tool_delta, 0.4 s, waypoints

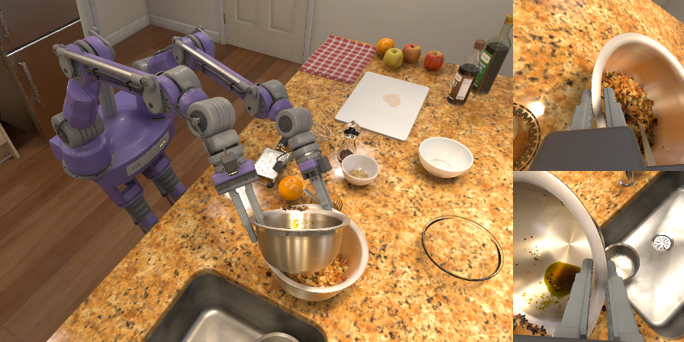R 1 616 445, 37 72 -59, -93 28 -24, 13. L 173 733 585, 36 61 -70, -38 -60 -71, 12. Camera 1755, 0 71 71, 100 1 0

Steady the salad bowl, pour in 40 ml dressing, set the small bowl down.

R467532456500470512488 L500501500498500498489
